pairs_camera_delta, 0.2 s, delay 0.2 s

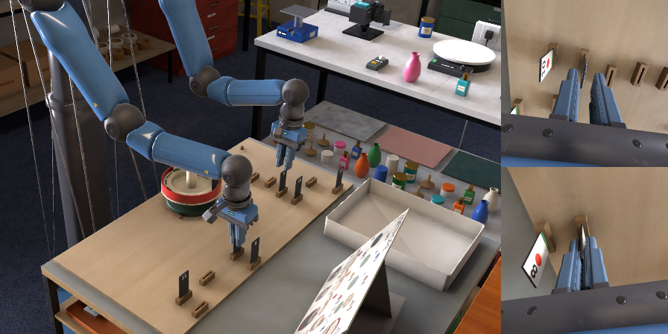R -32 185 1555, 0 79 61, -80 -36 47, 6. L 98 -9 1774, -11 88 46, -80 -36 48, 18. Base. Camera 1066, 6 -84 -54

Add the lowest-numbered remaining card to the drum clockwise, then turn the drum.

R: position x=-13 y=-59 z=-2 rotation rx=-0.2 ry=+1.4 rz=+0.7 grip=-6 | L: position x=+0 y=+0 z=+0 | base forward=+0 left=+0 turn_left=+0.0
